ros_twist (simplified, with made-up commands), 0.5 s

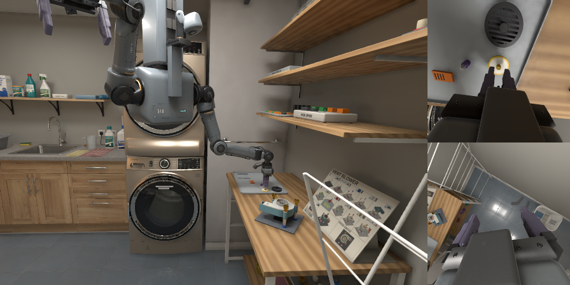R 508 -500 1645, 43 0 -90, 0 -100 0, 94. L 253 655 941, 0 0 -100, 75 -66 0, 21. Base. Camera 1054 -633 1515, -71 68 -19, 69 72 3

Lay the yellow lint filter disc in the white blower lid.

right_twist: {linear: {x: 0.000, y: 0.000, z: 0.000}, angular: {x: 0.00, y: 0.00, z: 0.00}}
right_gripper: {position: 0.094}
left_twist: {linear: {x: 0.001, y: 0.002, z: -0.057}, angular: {x: -0.02, y: -0.01, z: 0.04}}
left_gripper: {position: 0.021}
cmd_vel: {linear: {x: 0.000, y: 0.000}, angular: {z: 0.000}}
